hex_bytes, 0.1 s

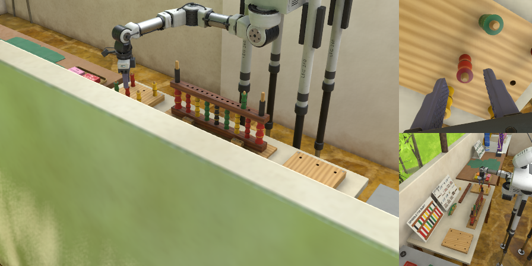R -318 1026 1886, 0 100 0, -2 0 100, 44. Base. Camera 1139, 0 57 82, 100 0 0

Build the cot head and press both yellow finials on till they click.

800800800800800800998800800800
